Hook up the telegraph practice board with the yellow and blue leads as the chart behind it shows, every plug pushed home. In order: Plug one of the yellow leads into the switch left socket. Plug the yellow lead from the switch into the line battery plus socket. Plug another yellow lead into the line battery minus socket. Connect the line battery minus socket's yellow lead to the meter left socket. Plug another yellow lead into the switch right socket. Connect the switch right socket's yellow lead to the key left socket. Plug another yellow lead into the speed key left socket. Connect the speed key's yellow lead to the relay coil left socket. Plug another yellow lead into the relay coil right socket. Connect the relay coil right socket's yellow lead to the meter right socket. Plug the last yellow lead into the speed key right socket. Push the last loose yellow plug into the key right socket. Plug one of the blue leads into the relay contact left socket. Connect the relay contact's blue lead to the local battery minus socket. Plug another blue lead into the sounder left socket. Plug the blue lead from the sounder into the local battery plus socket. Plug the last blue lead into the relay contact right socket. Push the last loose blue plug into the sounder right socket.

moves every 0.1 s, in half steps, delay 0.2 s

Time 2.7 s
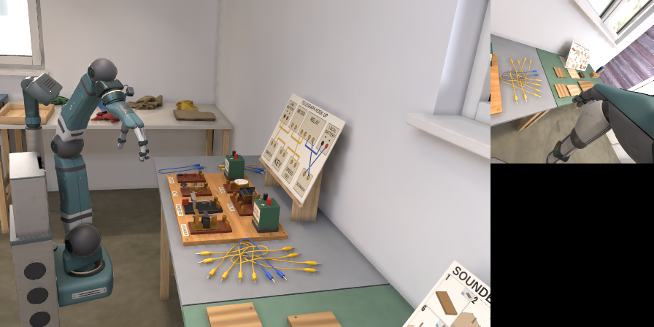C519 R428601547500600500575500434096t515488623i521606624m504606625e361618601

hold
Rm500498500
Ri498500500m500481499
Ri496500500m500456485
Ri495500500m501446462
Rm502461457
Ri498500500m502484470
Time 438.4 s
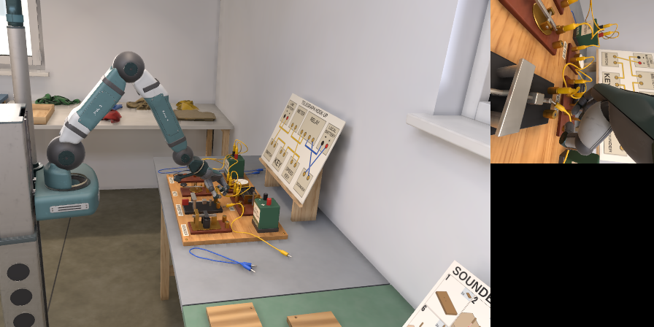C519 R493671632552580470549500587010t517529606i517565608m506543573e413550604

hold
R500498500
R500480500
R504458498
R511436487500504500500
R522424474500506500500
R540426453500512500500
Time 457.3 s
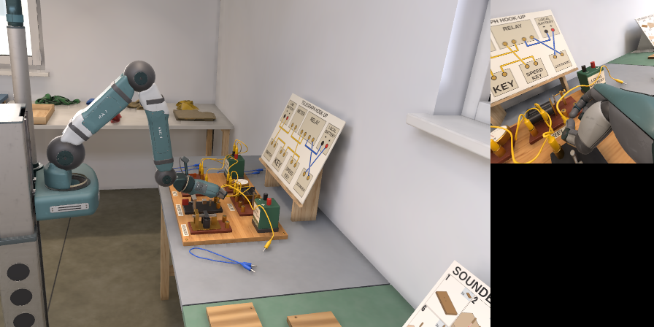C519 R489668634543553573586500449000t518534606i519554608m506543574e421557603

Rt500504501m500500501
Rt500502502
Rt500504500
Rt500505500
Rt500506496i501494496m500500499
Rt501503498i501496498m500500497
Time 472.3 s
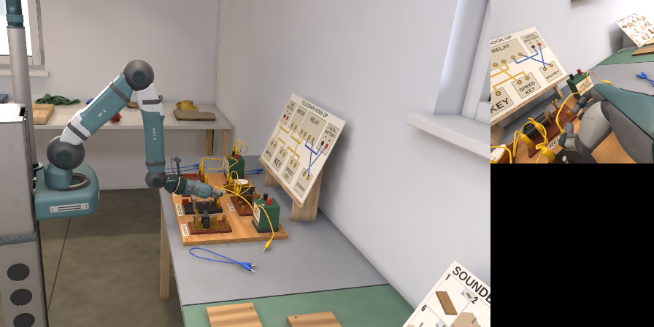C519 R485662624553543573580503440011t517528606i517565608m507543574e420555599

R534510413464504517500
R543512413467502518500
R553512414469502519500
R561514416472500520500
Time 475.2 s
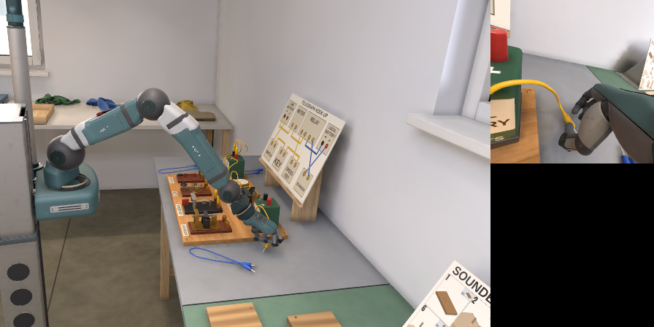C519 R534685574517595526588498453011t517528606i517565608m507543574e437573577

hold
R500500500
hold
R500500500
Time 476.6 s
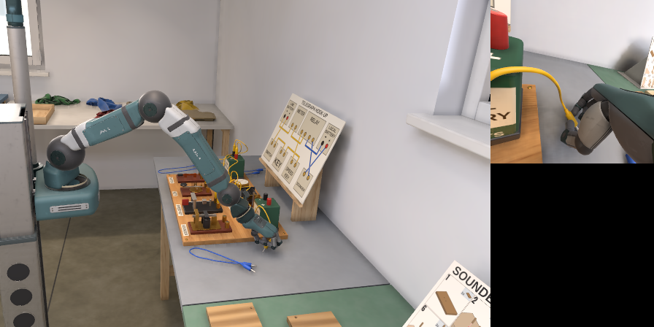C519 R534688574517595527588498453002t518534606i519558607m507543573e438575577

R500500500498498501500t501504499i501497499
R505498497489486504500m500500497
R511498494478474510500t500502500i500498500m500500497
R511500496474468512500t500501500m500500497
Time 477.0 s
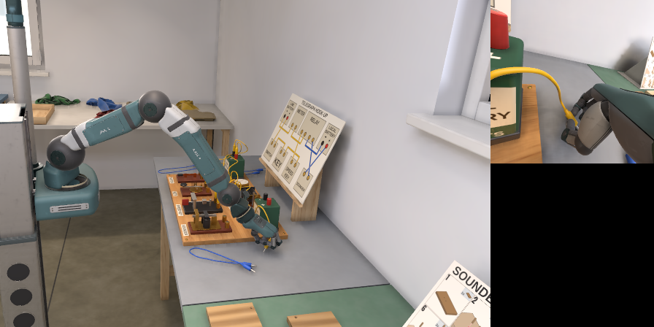C519 R534688574516595526588498453001t518535606i519558607m506543570e438575577

R511500496473464508500i500499500m500501498
R512500498472464506500t500501499m500501500
R512498498475468504500t500500499m500500502
R508498498485480501500m500500503
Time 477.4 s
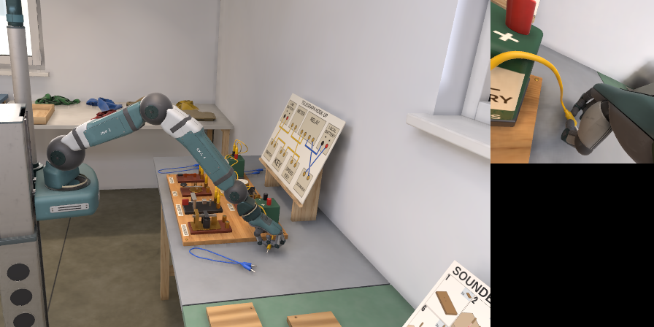C519 R536688573506599510597497475002t518534606i519558608m506544567e440577577

Ri499500500
Rm500500502
R500500500500500500500m500500502
hold
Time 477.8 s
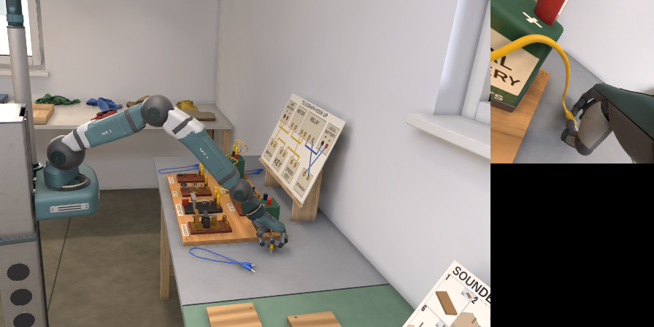C519 R537687572503600499600497491002t518534606i519558608m506544570e440578578

hold
R501498502m500500499
R500498504t500499500i500501500
Rt500497501i500503500
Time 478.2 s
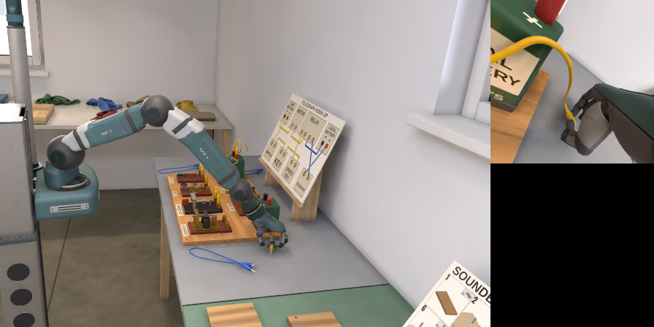C519 R537687572503600499600497492002t518534606i518559608m507544571e440578578

Rt500497500
Rt500499500i500502500m500500501
Rm500500503
Rt500502501i500497500m500500504
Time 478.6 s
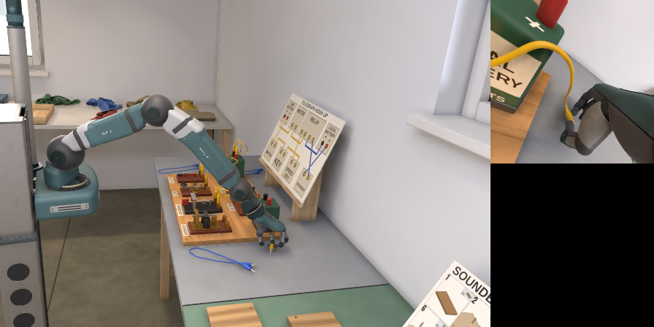C519 R537687572503600499600497492006t518531606i518561608m507544570e440578578

Rt500505501i500495500
Rt500505500i500495500
Ri501494500
Rt501501498i501496498
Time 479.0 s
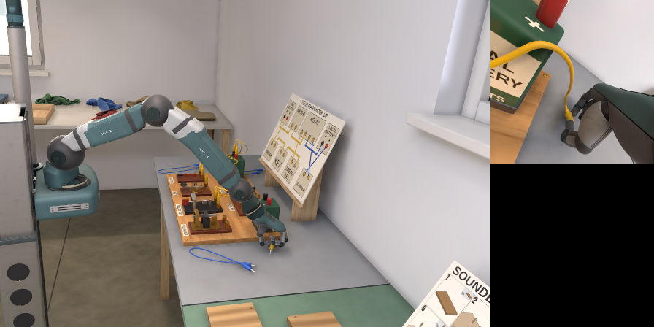C519 R537687572503600499600497492002t518534607i518558608m507544574e440578578

Rt501507495i502492494m500500497
Rt502512492i503488491
Rt501513493i502489493m500500497
Ri502490496m500500497
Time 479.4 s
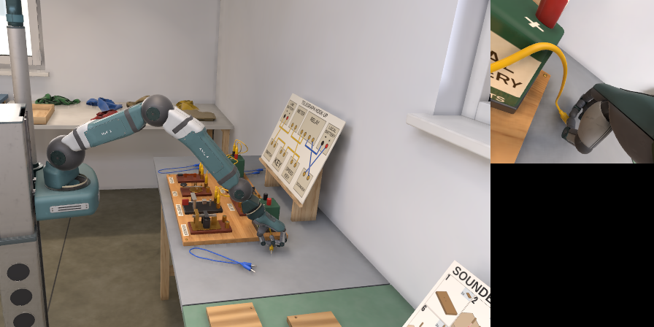C519 R537687572503600499600497492000t518539604i520551605m507544573e440578578

Rt499501503i499500503m499500503
Rt499502502
Rt500503501m500500504
R500494500t500501500i500501500
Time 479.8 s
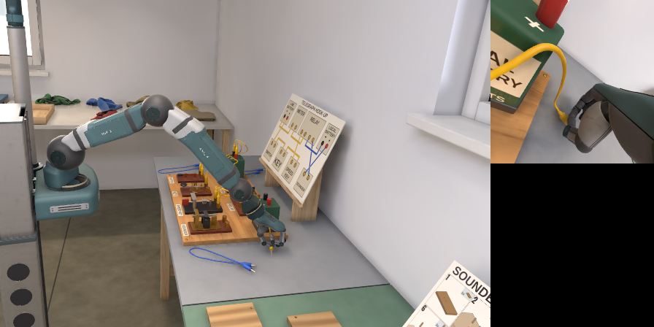C519 R537687572503600499600497492000t518540606i519551607m506543572e440578578

R500480500t500497500i499504500
R501462497t500491500i499509500
R499444494t500489501i499512500
R498442488500502500500t500491501
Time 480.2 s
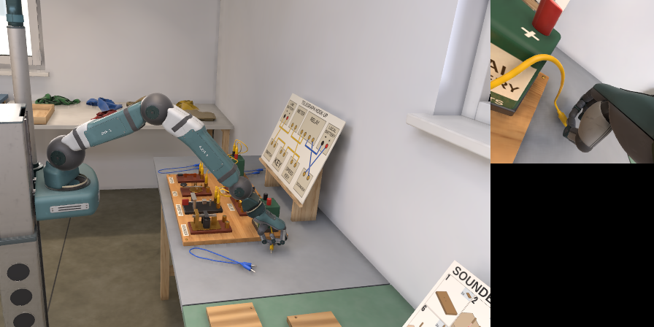C519 R537684572503600499600497492000t517539607i519555608m507543575e440577578

R498460480501504502500t500495500
R499482478t500498499
R498494483500502500500
R499496489
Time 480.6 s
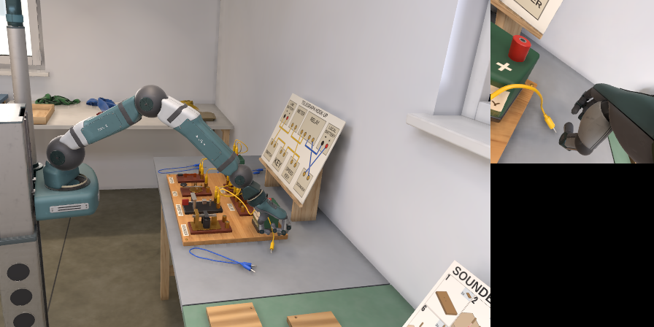C519 R537674569502600499599497490011t517528607i518566608m506544575e436571577

R499498494
R500500496
hold
R500498500500500500500
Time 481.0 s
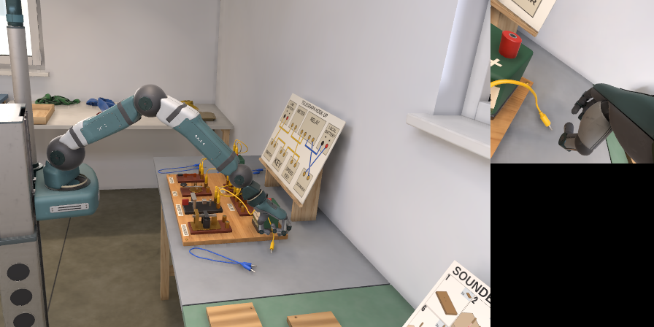C519 R537674567503600499599497489012t517528606i518566608m506544575e435571576

hold
R500500500
R501504502
R501516511
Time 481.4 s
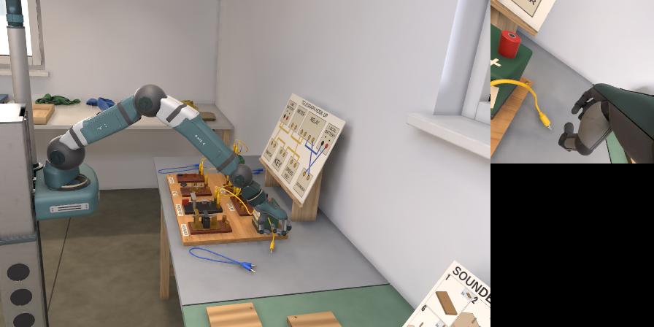C519 R537673567503600499599497489012t517528606i518566608m506544575e435570576

R504530520500498500500
R504540525501498502500
R503544526502498499500
R504546523502498499500
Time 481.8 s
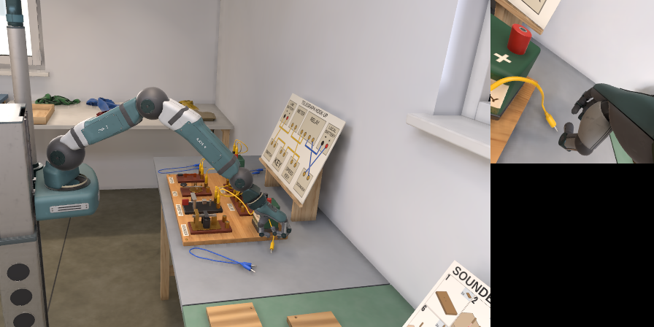C519 R537678570502600499599498490012t517528606i518566608m506544575e437572577

R502544517500498500500
R502532508
R499520503
R498510501
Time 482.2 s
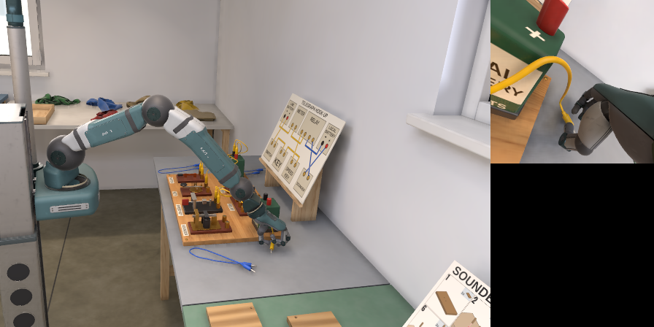C519 R538688574502600500600498491012t517528606i518566608m506544575e440578579

R500506500
R500504500
hold
hold
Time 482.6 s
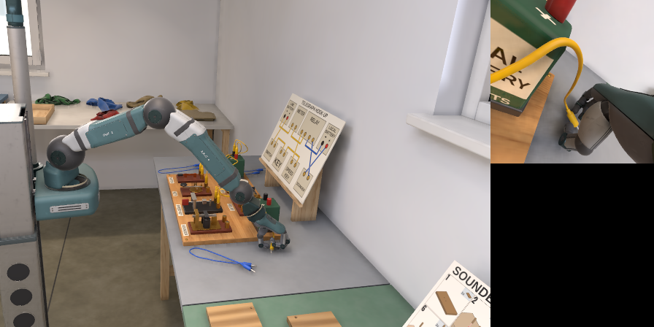C519 R538690574503600500600497491012t517528606i518566608m506544575e441580579

Rt500502500i500497500
Rt500505500i500495500
Ri500495500
R500502500
Rt500502500
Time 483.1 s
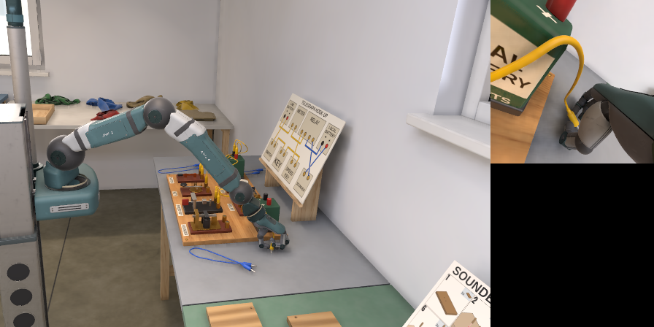C519 R538690574503600500600497491007t517531606i518562608m506544575e441580579

Rt500498499i500498499
Rt501502498i501494497m500500498
Rt500501500i500499500m499500500
Rt500503499i500497499m500500499
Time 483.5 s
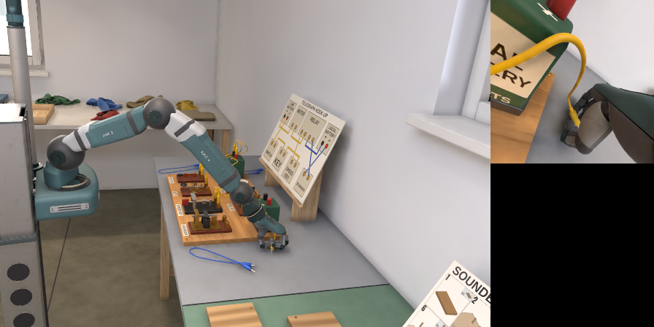C519 R538690574503600500600497491004t517533606i518559608m506543574e442580579

Rt500505498i501496498m500500497
Rt500501499i500498499
R504498500493490499500i500499500m500500497
R509498500482478501500t500500501m500500497
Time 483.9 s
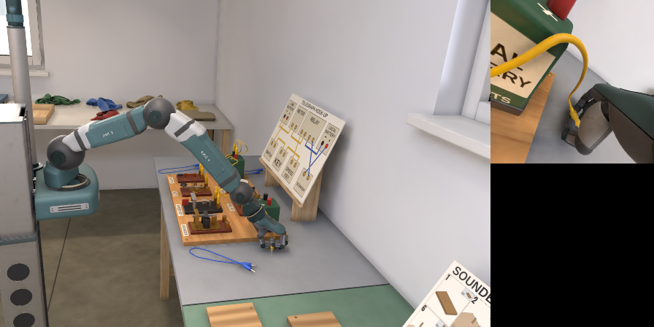C519 R538690574503600500600497491000t518535605i519557607m506544572e442580579

R512500500478470501500m500500497
R512500500477468499500
R512498500476468497500m500501500
R513498502475470496500i500499500m500500502
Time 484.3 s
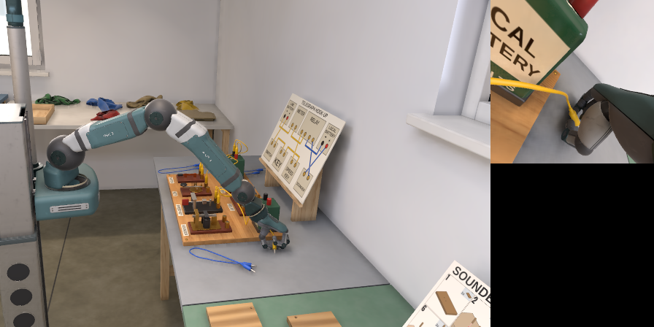C519 R540690574504599487600498509001t518534606i519557607m506544568e442582579

R511500503476470493500
R509500504476472493500m500500502
R506500503483480493500m500500502
R503500501
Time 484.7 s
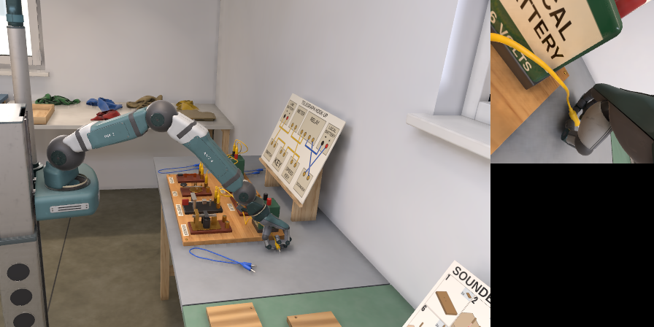C519 R543690573513595471595497532001t518534606i518557608m506544569e443583580

hold
R500500500500500500500m500500501
R500500500i500499500
Rt500501500
R499498503t500499500i500501500m500500499
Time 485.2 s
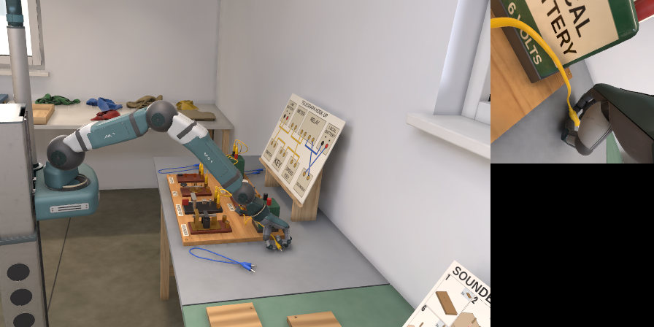C519 R544690573517593466592497538001t518534606i518557608m507543571e443583581

Rt500497500i500503499
R498498501t500497500i500503500
hold
Rt500499500i499502500m500500501
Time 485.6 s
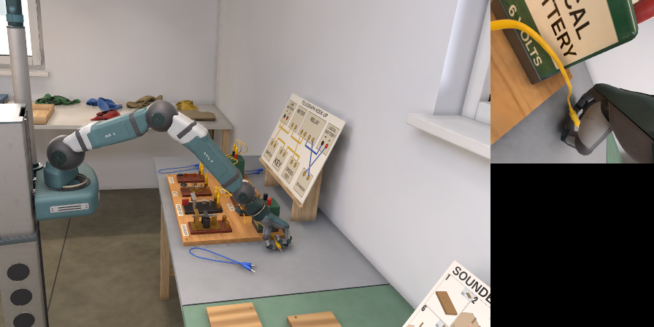C519 R544690574517593466592497538003t518533606i518559608m507543571e443583581

Rt500501500m500500502
Rt500505500i500495500m500500504
Ri500495500
Rt500504500i501495500
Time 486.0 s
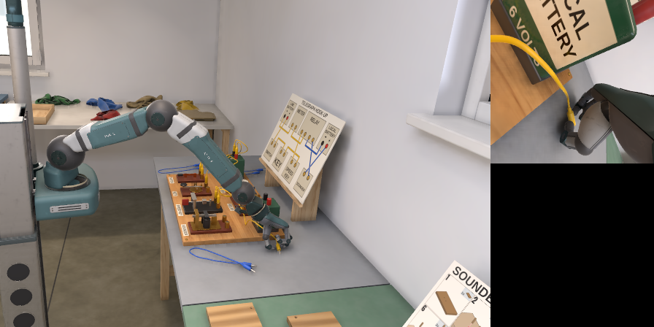C519 R543690574517593466592497538006t518531606i518561608m507543572e443583581

Rt500501498i500498498
Rt501507495i501493495m500500497
Rt502513492i502489493
Rt502515492i503488493m500500497
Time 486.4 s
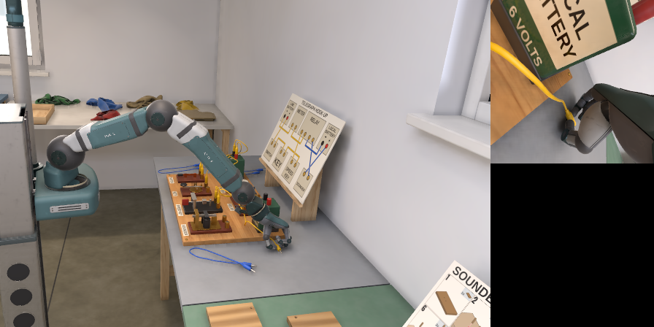C519 R543690574517593466592497538002t517534607i518558608m507543575e443583581

Rt502516491i503486492m500500497
Rm500500497
Rm500500497
Rm500500497
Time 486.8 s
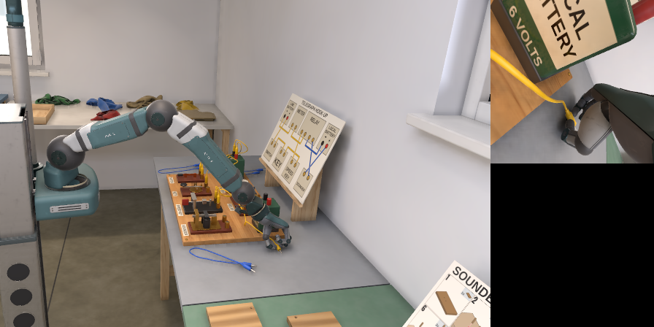C519 R544690574517593466592497538001t518534607i518557607m507543571e443583581

R500498500t502519488i503484490m500500497
R500494500m500500497
R500488500t502520488i503483490m500500497
R500480500m500501498
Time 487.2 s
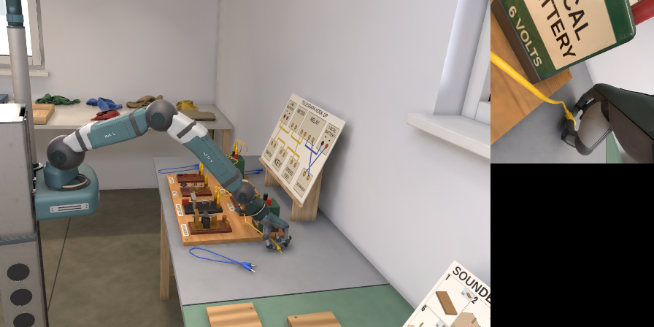C519 R544689574517593466592497538001t518534607i519557607m507543566e443583581

R500470500t503520487i503483489m500501498
R500464500
R500464500m500501499
R500468500
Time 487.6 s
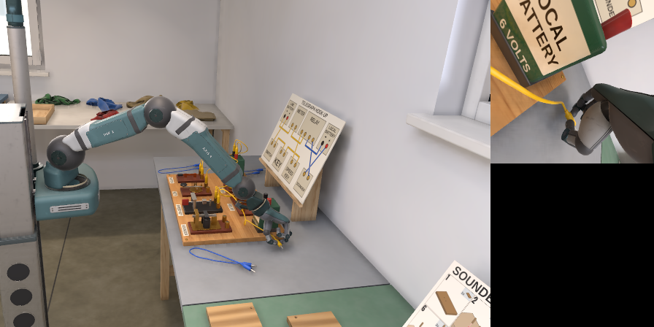C519 R544684574517593466592497538002t517534607i519557608m507544563e441580581

R500478500
R500490500
hold
hold
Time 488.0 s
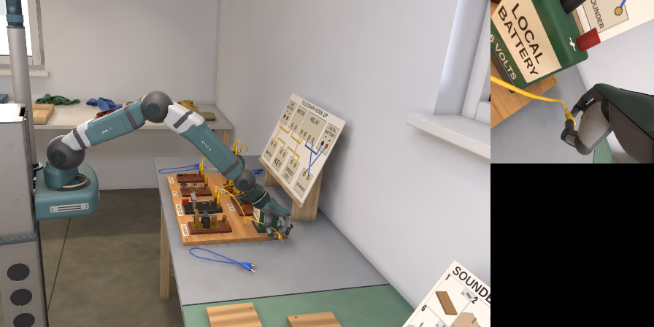C519 R544678574517593466592497538002t518534607i518557608m507545563e439576581

R494484510500498500500
R485464522500496500500
R475444534502498499500
R469432544506500499500
